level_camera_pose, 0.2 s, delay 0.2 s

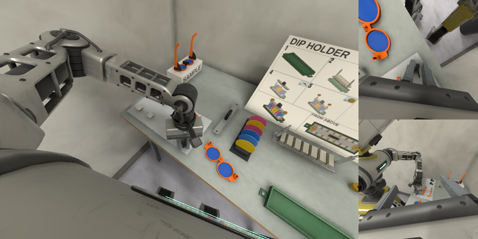R 309 54 120, -92 21 32, 27 -23 93, 110. L 16 438 196, 2 98 -17, -99 0 -10, 20. Base. Head 19 54. Camera 461, 0 81 58, 100 0 0
R577513280408521532527477593110 L504610299502598483401500490020 B500500500 E500500

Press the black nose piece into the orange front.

R577514280 L505607299502598483401500490000
